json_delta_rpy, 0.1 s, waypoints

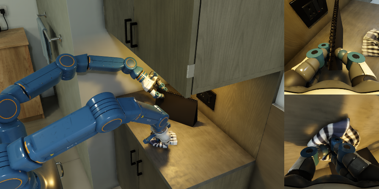R 646 -22 26, 32 34 -88, -17 94 30, 0, tips 0 -12 114, 17 3 117, -16 4 118. L 755 189 126, 58 -56 -59, -75 -66 -11, 8, tips 0 18 116, 15 -10 121, -15 -15 119. Camera 147 -874 862, 36 77 -52, 90 -43 -1

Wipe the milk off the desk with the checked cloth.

{"right": {"position": {"x": 17.4, "y": -33.5, "z": -6.5}, "rotation": {"roll": -1.3, "pitch": 0.7, "yaw": 0.4}, "thumb": {"thumb_x": 0.0, "thumb_y": 7.8, "thumb_z": -4.5}, "index": {"index_x": -1.5, "index_y": -10.6, "index_z": -6.9}, "middle": {"middle_x": 1.2, "middle_y": -8.0, "middle_z": -5.0}}, "left": {"position": {"x": 1.1, "y": 0.3, "z": -4.5}, "rotation": {"roll": -0.2, "pitch": 0.6, "yaw": 0.1}, "grip": 0.00, "thumb": {"thumb_x": 0.0, "thumb_y": -4.9, "thumb_z": -1.4}, "index": {"index_x": -0.2, "index_y": 1.4, "index_z": -1.7}, "middle": {"middle_x": -0.2, "middle_y": 3.8, "middle_z": -1.5}}}
